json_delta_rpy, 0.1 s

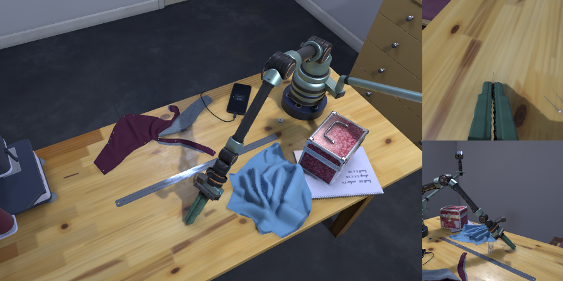R 628 254 775, 69 28 -66, 29 -95 -10, 3. Camera 806 680 1771, -30 -53 -79, -89 46 3

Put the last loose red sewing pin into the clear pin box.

{"arm": {"grip": 0.06}}
